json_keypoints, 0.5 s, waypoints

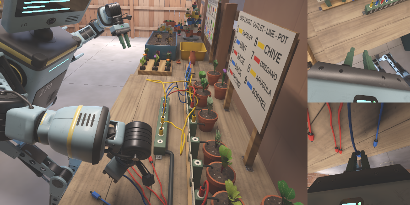R 531 -403 876, -41 27 -87, -37 -92 -11, 14. L 404 338 1065, 38 -25 -89, -55 -83 -1, 27. Base. Camera 690 -810 1370, -9 86 -50, 99 11 2
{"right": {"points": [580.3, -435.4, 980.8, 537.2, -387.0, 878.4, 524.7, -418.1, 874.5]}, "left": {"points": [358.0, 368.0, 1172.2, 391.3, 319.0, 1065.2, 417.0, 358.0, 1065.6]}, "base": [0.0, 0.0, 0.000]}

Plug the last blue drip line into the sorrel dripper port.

{"right": {"points": [573.7, -409.4, 1061.1, 588.7, -378.4, 945.7, 585.0, -397.7, 941.8]}, "left": {"points": [358.3, 368.0, 1172.1, 391.5, 319.1, 1065.2, 417.2, 358.0, 1065.5]}}
